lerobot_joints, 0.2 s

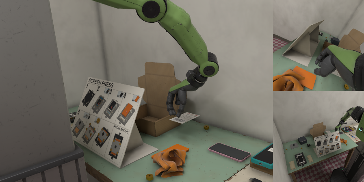R joints -62 52 43 65 56, -36 -551 158, 2 24 -97, 100 8 4, 14, tips 15 32 125, 24 61 125, 6 61 125, -10 40 66. Torso joints 896. Base. Camera -826 83 528, 83 -50 -26, -53 -84 -10
{"j1.pos": -61.9, "j2.pos": 52.5, "j3.pos": 42.5, "j4.pos": 65.2, "j5.pos": 56.0, "grip.pos": 14, "thumb_x.pos": 15.1, "thumb_y.pos": 32.0, "thumb_z.pos": 124.5, "index_x.pos": 23.8, "index_y.pos": 60.7, "index_z.pos": 124.9, "middle_x.pos": 6.4, "middle_y.pos": 60.9, "middle_z.pos": 124.8, "ring_x.pos": -10.0, "ring_y.pos": 40.3, "ring_z.pos": 66.1, "t1.pos": 896.2, "forward.pos": 0.0, "left.pos": 0.0, "turn_left.pos": 0.0}

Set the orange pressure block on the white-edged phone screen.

{"j1.pos": -61.9, "j2.pos": 52.4, "j3.pos": 42.6, "j4.pos": 65.1, "j5.pos": 55.9, "grip.pos": 14, "thumb_x.pos": 15.2, "thumb_y.pos": 32.0, "thumb_z.pos": 124.6, "index_x.pos": 23.8, "index_y.pos": 60.8, "index_z.pos": 124.9, "middle_x.pos": 6.4, "middle_y.pos": 60.9, "middle_z.pos": 124.8, "ring_x.pos": -10.0, "ring_y.pos": 40.4, "ring_z.pos": 66.2, "t1.pos": 872.6, "forward.pos": -0.1, "left.pos": 0.0, "turn_left.pos": 0.0}
